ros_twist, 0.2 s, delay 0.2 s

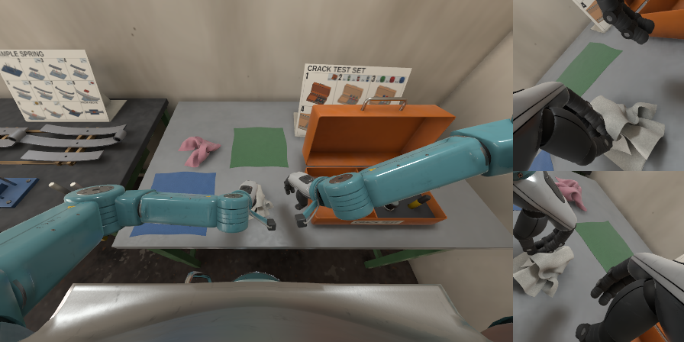R 364 -114 925, 0 1 -100, 94 34 0, 38, tips 15 20 124, 21 74 125, 4 73 125. L 374 20 869, 4 0 -100, -99 14 -4, 0, tips 16 -43 122, 21 -58 124, 4 -56 124. Base. Head 0 54. Camera 126 0 1399, 58 0 -81, 0 -100 0

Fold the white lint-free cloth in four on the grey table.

right_twist: {linear: {x: 0.005, y: -0.005, z: 0.080}, angular: {x: 0.41, y: 0.16, z: 0.00}}
right_gripper: {position: 0.050}
right_thumb: {thumb_x: 0.000, thumb_y: 0.000, thumb_z: 0.000}
right_index: {index_x: 0.000, index_y: 0.000, index_z: 0.000}
right_middle: {middle_x: 0.000, middle_y: 0.000, middle_z: 0.000}
left_twist: {linear: {x: 0.015, y: 0.010, z: 0.134}, angular: {x: 0.00, y: -0.05, z: 0.00}}
left_gripper: {position: 0.001}
left_thumb: {thumb_x: 0.000, thumb_y: 0.000, thumb_z: 0.000}
left_index: {index_x: 0.000, index_y: 0.000, index_z: 0.000}
left_middle: {middle_x: 0.000, middle_y: 0.000, middle_z: 0.000}
cmd_vel: {linear: {x: 0.000, y: 0.000}, angular: {z: 0.00}}
head: {pan: 0.00, tilt: 0.00}
